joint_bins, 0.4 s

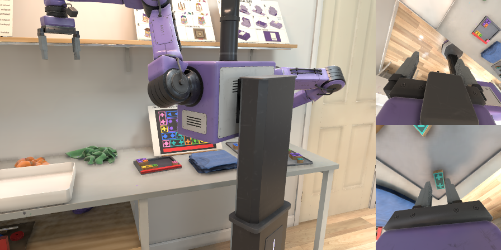R joints 83 138 52 138 40 69 57, 152 -445 59, 0 0 -100, -93 -37 0, 34. L joints 159 -16 -48 84 63 -113 -6, 442 408 539, 0 0 -100, 0 -100 0, 94. Torso joints 831. Base. Camera -539 753 526, 70 -67 -23, -69 -72 0

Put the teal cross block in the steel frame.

120 123 132 128 132 121 134 93 128 128 128 127 128 126 129 255 126 128 128 128
